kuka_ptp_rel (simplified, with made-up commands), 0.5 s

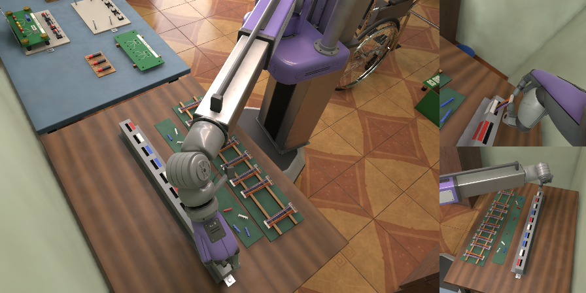R joints -43 90 277 34 -68 -60, 576 637 915, -1 5 -100, -10 99 5, 3, tips 17 30 105, 18 64 105, 7 33 70, -8 29 64, -17 31 57. Torso joints 607. Base. Camera 707 788 1593, -30 -50 -81, -90 43 7

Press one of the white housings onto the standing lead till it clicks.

PTP_REL {A1 -0.01, A2 0.06, A3 -0.6, A4 -0.01, A5 -0.04, A6 0.04}
GRIP(0.0)
SET_thumb({thumb_x 0.0, thumb_y -7.1, thumb_z 4.2})
SET_index({index_x -1.4, index_y 6.8, index_z 4.4})
